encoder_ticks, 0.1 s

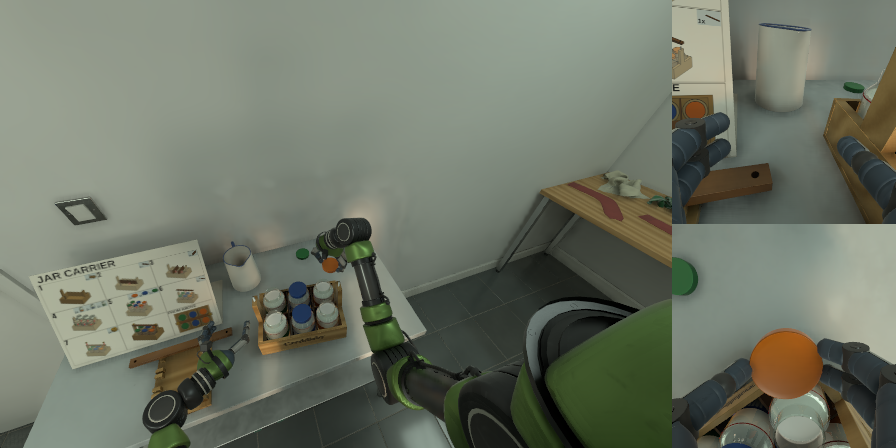R joints 2 21 103 28 -87 133, 642 -199 146, 18 -6 -98, -65 -76 -8, 51, tips 0 -34 145, 12 34 146, -12 34 146. L joints 12 -13 104 80 -68 12, 562 155 81, 94 -26 -21, -26 -96 0, 86, tips 0 52 145, 12 -51 147, -12 -51 147. Torso joints 634. Base. Head -20 41. Camera 113 -29 808, 71 -26 -66, -34 -94 0
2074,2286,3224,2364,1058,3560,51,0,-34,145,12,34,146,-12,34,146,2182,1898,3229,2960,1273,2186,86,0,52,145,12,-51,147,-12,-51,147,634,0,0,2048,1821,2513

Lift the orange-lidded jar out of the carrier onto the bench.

2008,2263,3321,2384,987,3577,36,0,-23,143,12,24,145,-12,26,145,2183,1897,3230,2960,1273,2186,86,0,52,145,12,-51,147,-12,-51,147,634,0,0,2048,1821,2513
